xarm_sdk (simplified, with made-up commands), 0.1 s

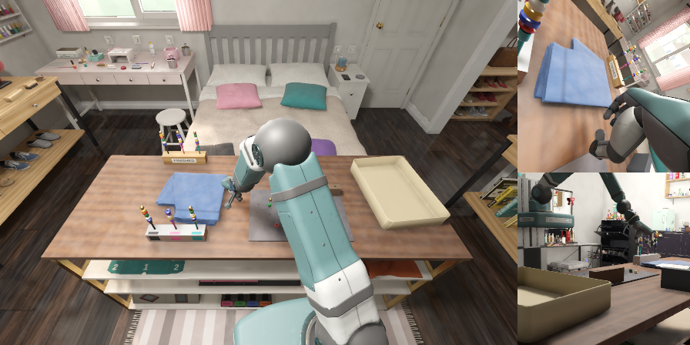R 598 179 935, 13 -19 -97, 83 56 0, 12, tips 17 28 106, 18 66 107, 6 43 74. Base. Head -8 47. Camera -7 162 1680, 69 -10 -72, -14 -99 0
arm.set_servo_cartesian([597.5, 179.4, 935.1, 180.0, 13.2, 124.2])
arm.set_gripper_position(109)
arm.move_thumb(17.3, 27.6, 106.3)
arm.move_index(17.8, 66.3, 107.4)
arm.move_middle(6.4, 43.5, 74.1)
base.move(0.0, 0.0, 0.0)
head.move(-8.0, 46.5)

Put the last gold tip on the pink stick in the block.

arm.set_servo_cartesian([607.5, 131.1, 912.4, 179.9, 15.4, 122.1])
arm.move_thumb(17.1, 28.0, 106.7)
arm.move_index(17.5, 65.8, 107.4)
arm.move_middle(6.4, 43.7, 74.0)
